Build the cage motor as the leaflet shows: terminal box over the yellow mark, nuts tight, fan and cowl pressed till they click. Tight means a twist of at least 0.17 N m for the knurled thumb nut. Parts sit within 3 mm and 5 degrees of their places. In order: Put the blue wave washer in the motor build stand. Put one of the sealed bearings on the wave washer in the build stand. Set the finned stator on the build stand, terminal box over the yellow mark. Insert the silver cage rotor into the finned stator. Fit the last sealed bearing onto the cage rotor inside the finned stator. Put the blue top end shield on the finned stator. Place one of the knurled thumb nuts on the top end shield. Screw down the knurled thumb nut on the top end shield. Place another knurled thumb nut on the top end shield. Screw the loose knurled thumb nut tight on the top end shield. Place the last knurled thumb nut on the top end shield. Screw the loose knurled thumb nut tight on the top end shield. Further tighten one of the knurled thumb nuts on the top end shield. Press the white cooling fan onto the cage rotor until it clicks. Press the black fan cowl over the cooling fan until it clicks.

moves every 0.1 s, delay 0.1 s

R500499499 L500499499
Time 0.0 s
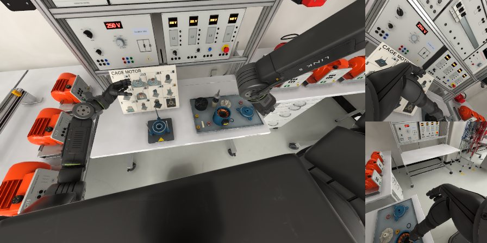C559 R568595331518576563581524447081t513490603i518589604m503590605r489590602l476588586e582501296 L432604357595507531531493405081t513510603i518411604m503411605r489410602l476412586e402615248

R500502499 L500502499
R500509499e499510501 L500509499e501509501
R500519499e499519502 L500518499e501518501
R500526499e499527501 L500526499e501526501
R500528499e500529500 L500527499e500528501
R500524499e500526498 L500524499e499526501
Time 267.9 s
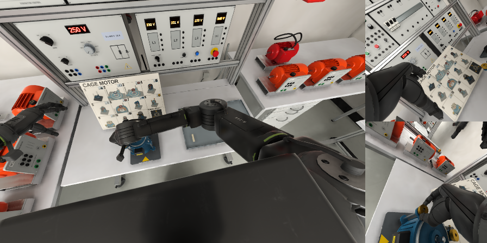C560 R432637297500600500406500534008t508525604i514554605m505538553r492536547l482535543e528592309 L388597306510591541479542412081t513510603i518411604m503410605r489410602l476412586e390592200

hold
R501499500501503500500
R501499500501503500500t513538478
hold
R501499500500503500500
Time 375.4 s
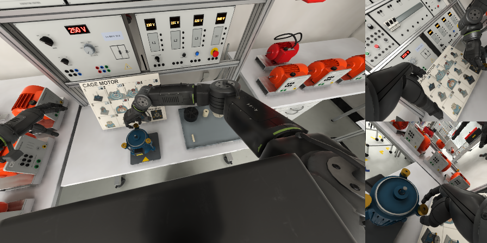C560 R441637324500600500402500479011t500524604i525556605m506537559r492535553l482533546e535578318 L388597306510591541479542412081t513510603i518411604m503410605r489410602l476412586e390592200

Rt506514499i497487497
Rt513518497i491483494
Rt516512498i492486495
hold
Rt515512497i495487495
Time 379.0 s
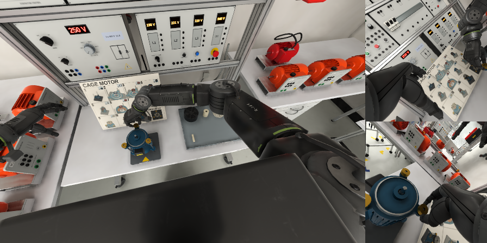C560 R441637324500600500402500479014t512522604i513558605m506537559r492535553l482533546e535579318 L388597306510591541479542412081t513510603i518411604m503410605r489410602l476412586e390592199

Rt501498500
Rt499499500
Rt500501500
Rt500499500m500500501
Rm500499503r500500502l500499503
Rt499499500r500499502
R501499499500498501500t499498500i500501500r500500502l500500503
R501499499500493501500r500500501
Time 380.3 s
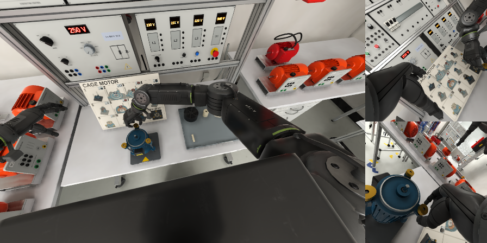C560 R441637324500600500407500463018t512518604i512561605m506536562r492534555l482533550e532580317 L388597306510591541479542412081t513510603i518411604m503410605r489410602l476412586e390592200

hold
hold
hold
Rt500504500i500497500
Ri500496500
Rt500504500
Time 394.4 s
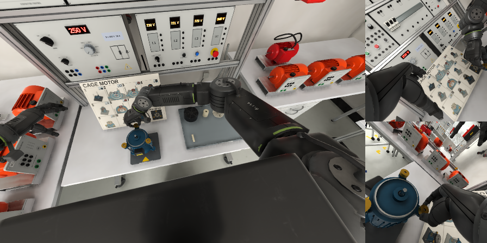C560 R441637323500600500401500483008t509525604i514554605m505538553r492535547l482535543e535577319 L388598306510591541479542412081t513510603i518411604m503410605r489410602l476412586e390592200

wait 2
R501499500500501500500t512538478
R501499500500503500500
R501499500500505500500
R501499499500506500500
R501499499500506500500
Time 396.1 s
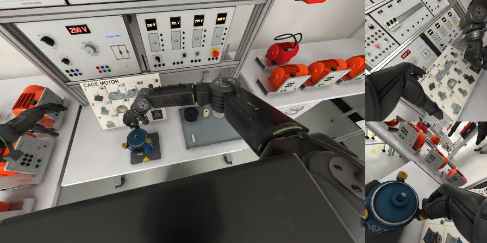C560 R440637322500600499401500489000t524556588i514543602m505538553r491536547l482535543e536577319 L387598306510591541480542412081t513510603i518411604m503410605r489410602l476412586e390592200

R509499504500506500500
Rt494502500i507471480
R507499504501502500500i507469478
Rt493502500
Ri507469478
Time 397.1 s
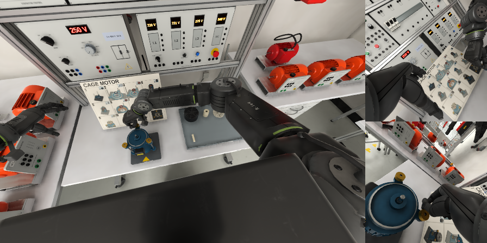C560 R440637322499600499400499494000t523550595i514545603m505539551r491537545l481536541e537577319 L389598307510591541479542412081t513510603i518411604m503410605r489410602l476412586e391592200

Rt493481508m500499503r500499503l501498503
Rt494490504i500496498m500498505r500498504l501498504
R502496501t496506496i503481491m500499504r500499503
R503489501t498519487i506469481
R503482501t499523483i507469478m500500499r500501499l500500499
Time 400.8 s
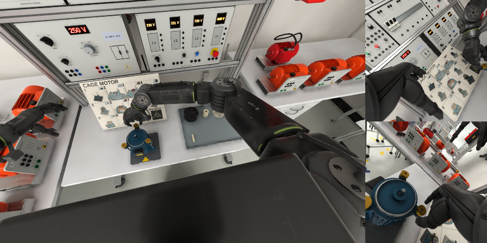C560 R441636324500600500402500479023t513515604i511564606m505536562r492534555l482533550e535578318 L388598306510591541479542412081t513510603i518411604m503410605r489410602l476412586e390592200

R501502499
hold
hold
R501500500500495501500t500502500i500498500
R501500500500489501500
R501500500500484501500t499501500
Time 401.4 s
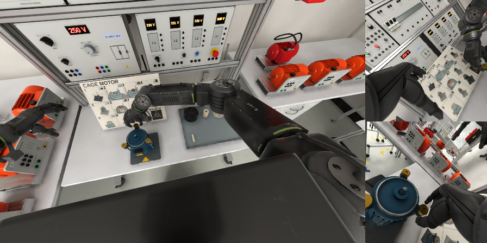C560 R441637324500600500403500476021t513517604i512564606m505536562r492534555l482533550e535578318 L388598306510591541479542412081t513510603i518411604m503410605r489410602l476412586e390592200

R501500499500483500500
R501500499500487500500
R501499499
hold
hold
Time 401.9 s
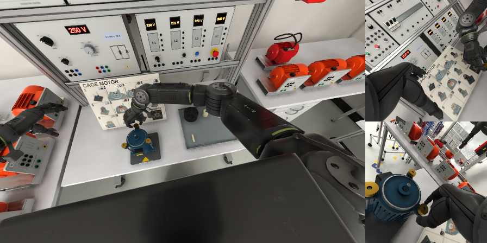C560 R441637324500600500408500460020t513517604i512563606m505536562r492534555l482533550e532580317 L388598306510591541479542412081t513510603i518411604m503410605r489410602l476412586e390592199

hold
Rt500502500i500494500
Rt500504500i500492500
Rt500504500i500492500
Rt500504500i500492500
Rt500504500i499497500
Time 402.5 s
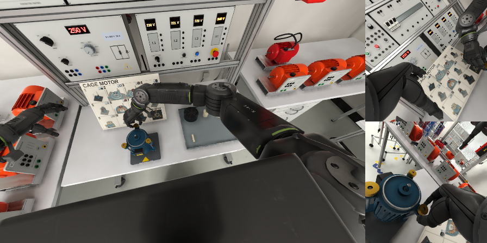C560 R441637324500600500409500459013t513521604i512557607m505536562r492534555l482533550e532580317 L388598306510591541479542412081t513510603i518411604m503410605r489410602l476412586e390592199

Rt500504500
Rt500500499i500496499
Rt501514495i503477492m500500499r500500499l500500499
Rt503529488i507463482m500500497r500500498l500500498
Rt505538480i510456471
Ri510457472m500500497r500500498l501500498
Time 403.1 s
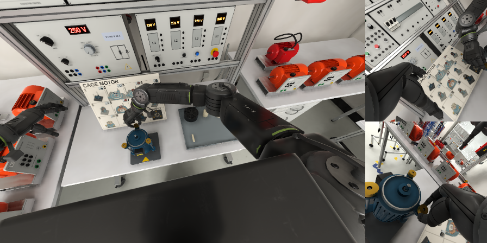C560 R441637324500600500409500459009t513524604i512553606m505536560r492534554l482533549e532580317 L388598306510591541480542412081t513510603i518411604m503410605r489410602l476412586e390592200

Rm500500497r500500498l501501498
Rr500500498
Rm500500497r500500498l500500498
hold
Ri510456471m500500497r500500498l500500498
hold
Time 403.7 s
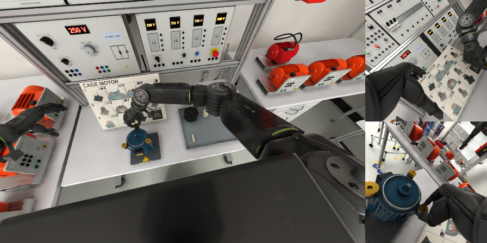C560 R441637324499600500409499459008t513525604i512554606m506537555r492534550l482534545e532580317 L388598306510591541479542412081t513510603i518411604m503410605r489410602l476412586e390592199

R502499499500502500500
R502499499500506500500m500501499r500501498l500501498
R502499499501510500500e503495504
R501499499501512500500
R501499500500511500500
R501499500500509500500r500501499
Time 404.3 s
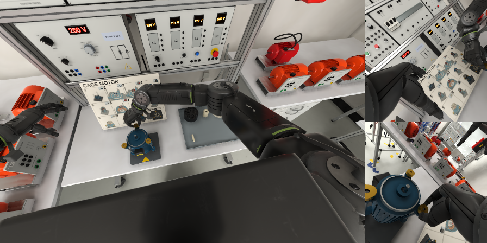C560 R441637324499600500405500469008t511525604i513554606m506537553r492535548l482535543e534578318 L388598306510591541479542412081t513510603i518411604m503410605r489410602l476412586e390592199

R501499500500508500500
R501499500500507500500
R501499500500506500500
R502499500500504500500
R502499500500503500500t509536481r499501500
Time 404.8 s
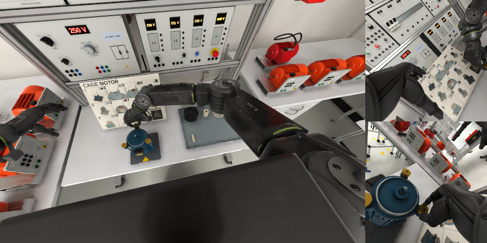C560 R441637324499600500402499479008t510525603i513554606m506537553r492535547l482535543e535578318 L388598306510591541479542412081t513510603i518411604m503410605r489410602l476412586e390592200

R501499500500503500500
hold
R501499500501502500500t510536480i509457472
R502499500500502500500
R502499500500503500500
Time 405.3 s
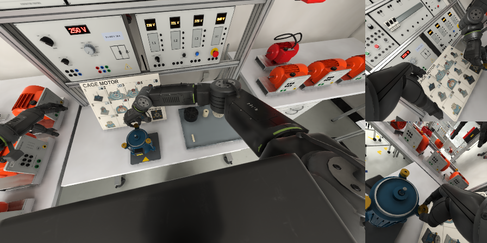C560 R441637324499600500402499482008t509525603i514554606m506537553r491536547l482535543e536578318 L388598306510591541479542412081t513510603i518411604m503410605r489410602l476412586e390592200

hold
R501499500500503500500t512536480i510457472
hold
R501499500501503500500
hold
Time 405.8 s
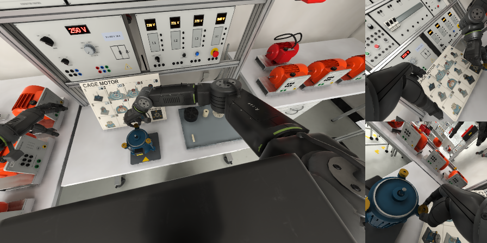C560 R441637324499600500401499485008t510525603i513554606m506537553r491536547l482535543e536578319 L388598306510591541479542412081t513510603i518411604m503410605r489410602l476412586e390592200

R501499499500500500500
hold
hold
hold
R501499500500500500500t513537479i510457473
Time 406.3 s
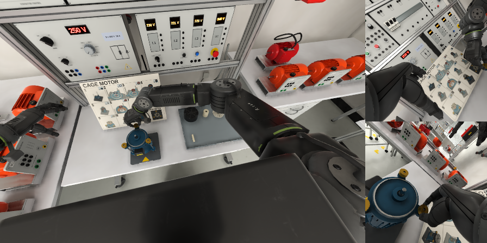C560 R441637324499600500401499484008t510525604i513554606m506537553r491536547l482535543e536578318 L388598306510591541479542412081t513510603i518411604m503410605r489410602l476412586e390592200

R501499500500501500500
R501499499500504500500
R501499499500506500500
hold
hold
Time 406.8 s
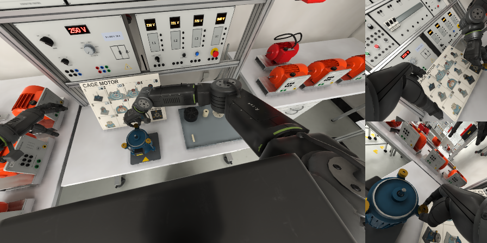C560 R441637324499600499401499488008t510525604i513554606m506537553r491536547l482535543e536578319 L388598306510591541479542412081t513510603i518411604m503410605r489410602l476412586e390592200

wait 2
Rt512533483i508462478
Rt506515495i502482494
Rt500499500i500501500
hold
Rt501499500i500502500
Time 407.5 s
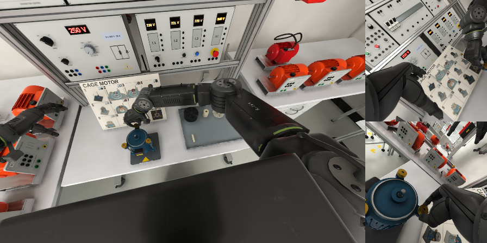C560 R441637323499600499401499489011t509523604i513555606m506537553r491536547l482535543e536577319 L388598306510591541479542412081t513510603i518411604m503410605r489410602l476412586e390592199

Rt501499500i500502500
Rt501497500i500504500
Rt502492500i500508499m500499504r500500503l501498502
Rt502494501i499505499m500499506l500498505
Rt502497501i500502499m500499506r500498506l500499503
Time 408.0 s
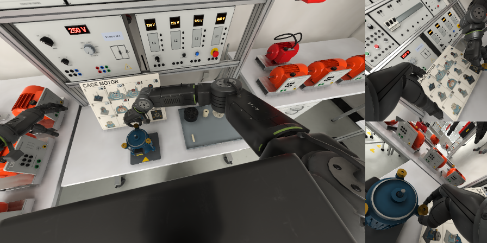C560 R441637324499600500401499489019t511518604i513562606m506537555r491536548l482534544e536577319 L388598306510591541479542412081t513510603i518411604m503410605r489410602l476412586e390592199

Rm500500505r500499503l500500502
Rt501501500i500499500r500500503l500500501
Rm500500502r500500502
Rl500500501
Rm500500501l501500501
Rr500500501l501500501
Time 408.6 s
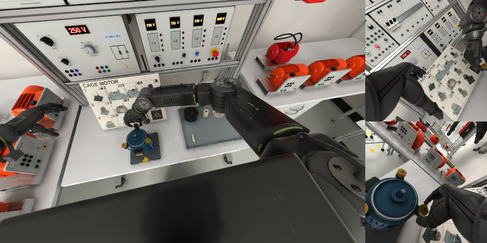C560 R441637324499600499401499489020t512517604i513562606m506536562r491535554l482533548e536577319 L388598306510591541479542412081t513510603i518411604m503410605r489410602l476412586e390592199

Rl501500501
R502495499r500499501l500500501
R502484499l500500502
R502473500
R501464500
R501465499
R501476499
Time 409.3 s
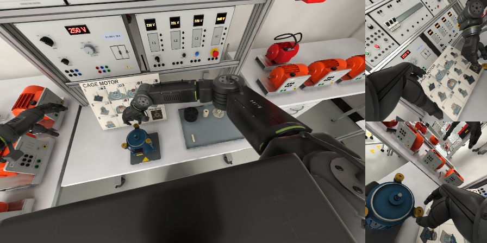C560 R441629324499600500401499490020t512517604i513562606m506536562r491534555l482533550e538573320 L388598306510591541479542412081t513510603i518411604m503410605r489410602l476412586e390592199

hold
hold
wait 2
Ri500501500
Rt500495501i501506501m499500507
Rt500486501i503516501m498507524
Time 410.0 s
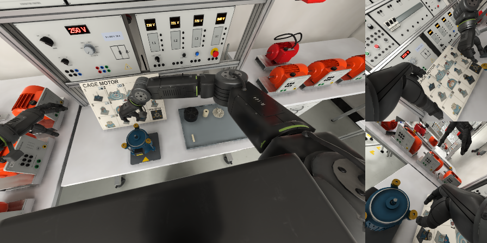C560 R441625324499600500401499489020t512517604i513562606m506536562r491534555l482533550e538571321 L388598306510591541479542412081t513510603i518411604m503410605r489410602l476412586e390592199

Rt500478500i504522500m499530539
Rt500478498i505519498m500551535
Ri505513498m501541520
Rm502526503
Rm501511499
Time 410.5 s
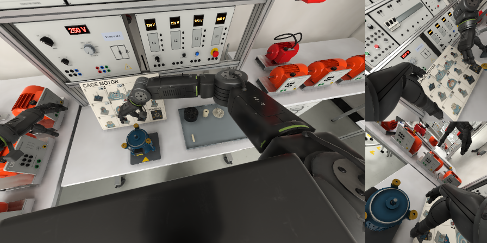C560 R441625324499600500401499489081t512491604i519588605m505582606r491534555l482533550e538571321 L388598306510591541479542412081t513510603i518411604m503410605r489410602l476412586e390592199

hold
hold
hold
R518503506500506504500t500508501i500495500m500495500
R535508512500512508500t500514501i500490500m500489500e544506503
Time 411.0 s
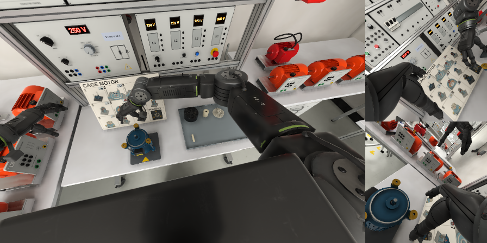C560 R442625324499600499400499491081t512491604i520586605m505589605r491534555l482533550e539572321 L388598306510591541479542412081t513510603i518411604m503410605r489410602l476412586e390592199

R552512518500517511500t500514501i500489500m500488500
R560514521500520512500t500511500m500488500
R564515522501521512500t500511500i500492499m500488500
R565516522502522512500t500506500i500489500m500488500
R565517522502522512500t500506500i500489500m500493500
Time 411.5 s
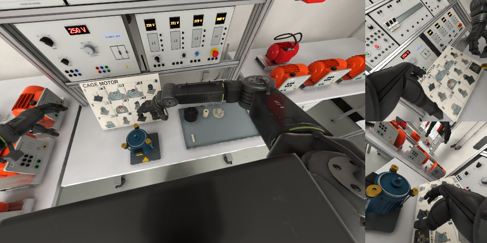C560 R463631332483598503403483517047t512510605i520570605m505569605r491534555l482533550e566578318 L388598306510591541479542412081t513510603i518411604m503410605r489410602l476412586e390592199

R566518522503522511500t500504500i500495500m500495500
R567518523503522509500i500497500m500497500
R568518524504523508500i500498500
R568518524503523507500t501512498i500492499m500493499r500500498l500500498
R568518524503524505500t500503500i500499500m500499500r501500500l501500500
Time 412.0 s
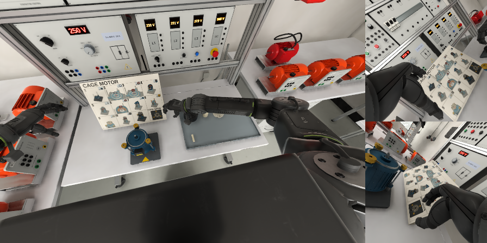C560 R489638342472595514416469545034t513516604i520562605m505563605r491534555l482533550e590587303 L388598306510591541479542412081t513510603i518411604m503410605r489410602l476412586e390592200

R567518524502524503500t500499500i500502500m500501500r500500501
R567518524502524501500r500500501l500500501
R567518525500524499500
R567518526498523497500
R566518526496523495500e516495484
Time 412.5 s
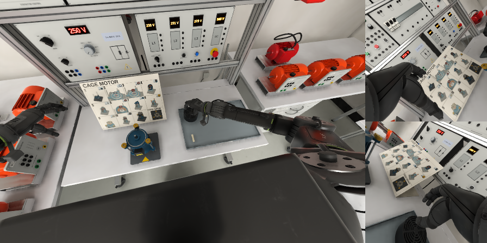C560 R516645353477594523435467569036t512515604i520564605m505564605r492534555l482533550e603590289 L388598306510591541479542412081t513510603i518411604m503410605r489410602l476412586e390592200

R565518526494523494500e513493490
R563517525492523494500e510491495
R562516525490523494500e507491500
R560516525489522494500e504490504
R559515524488521494500
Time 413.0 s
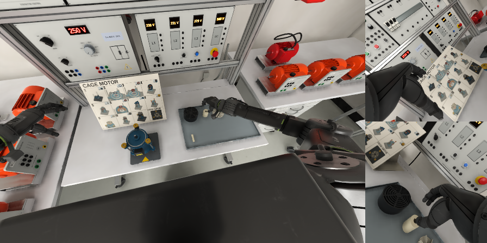C560 R542652363491598517458480589036t512515604i520564605m505564605r492534555l482533550e607587287 L388598306510591541479542412081t513510603i518411604m503410605r489410602l476412586e389592200

R556517523487520494500
R552517521487519495500
R542518518489516496500
R532518513492512497500
R519513508
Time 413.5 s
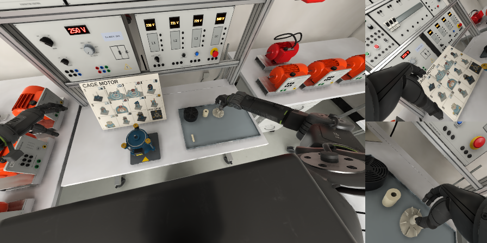C560 R561659371499600502480498598036t512515604i520564605m505564605r492534555l482533550e605585290 L388598306510591541479542412081t513510603i518411604m503410605r489410602l476412586e389592200

R510507503
hold
R501500499
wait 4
R499500499
hold
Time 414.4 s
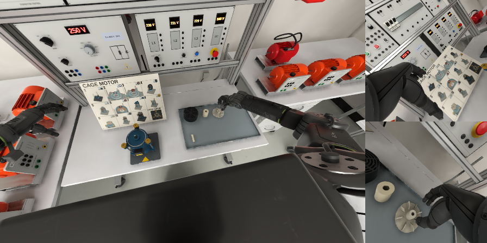C560 R564661372500600501483499599036t512515604i520564605m505564605r492534555l482533550e604586291 L388598306510591541479542412081t513510603i518411604m503410605r489410602l476412586e389592200

hold
hold
R500509500
R500519501499500500500
R500527500
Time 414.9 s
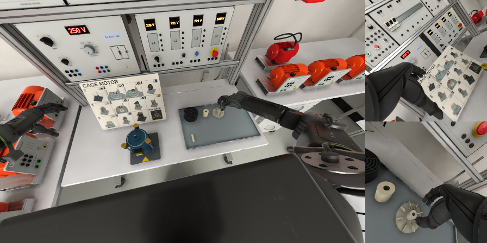C560 R563664372500600500483500599036t512515604i520564605m505564605r492534555l482533550e603587291 L388598306510591541479542412081t513510603i518411604m503410605r489410602l476412586e389592200

R500528500
R500525499
R500520499
R500512499
hold
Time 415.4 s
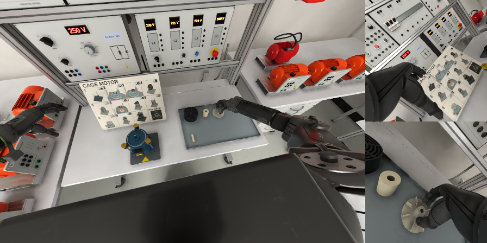C560 R563673372500600499483501598036t512515604i520564605m505564605r492534555l482533550e598592292 L388598306510591541479542412081t513510603i518411604m503410605r489410602l476412586e389592200

hold
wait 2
Rt500506500i500495500m500495500
hold
hold
Rt500505500i500495500m500495500
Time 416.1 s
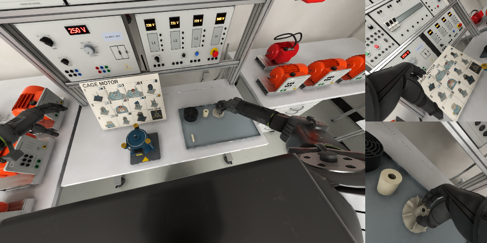C560 R563674372500600500483500599027t512520605i520560605m505560605r492534555l482533550e598592292 L388598306510591541479542412081t513510603i518411604m503410605r489410602l476412586e389592200

Rt500504500m500495500
Rt500504500i500496500m500495500
Rt500504500i500495500m500495500
Rt500499500m500499500
Rt500499500i500495500
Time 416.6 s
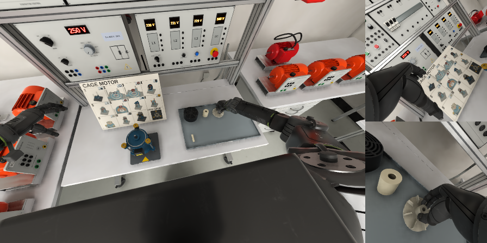C560 R563674372500600500483500598018t513524605i520554605m505554606r492534555l482533550e598592292 L388598306510591541479542412081t513510603i518411604m503410605r489410602l476412586e389592200

Rt500507498i500499499m500498499
Rt501514497i499497499m500495498r500500498l501500498
Rt501512497i499499499
Ri499496499r500500497
Rt501510497i499495498m500494498l501500498
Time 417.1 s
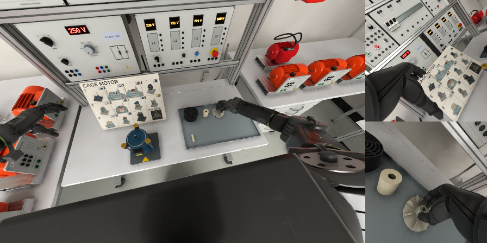C560 R563674372500600500483500599016t513525604i520554605m505554605r492534554l482533548e598592292 L388598306510591541479542412081t513510603i518411604m503410605r489410602l476412586e389592200

Rr500500498
Rr500500498l500500498
Rr500500498l500500498
hold
Rr500500498l500500498
hold
R500498499
R499487498r500501498l500501499
